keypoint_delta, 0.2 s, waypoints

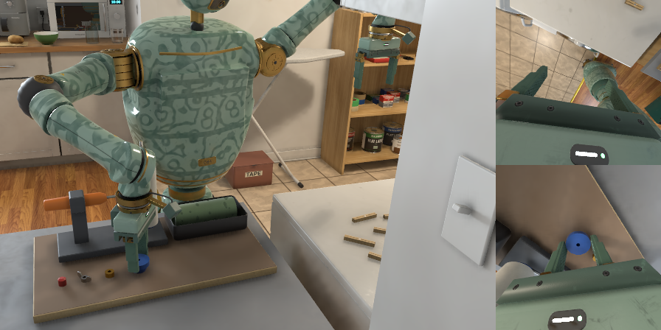R -203 589 846, 0 100 0, -14 0 -99, 45. L 363 329 1352, 0 100 0, -86 0 -51, 110. Base. Camera 635, 1 40 92, 100 -4 0

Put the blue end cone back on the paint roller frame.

R500500500499500488503500513 L500500500 B500500500
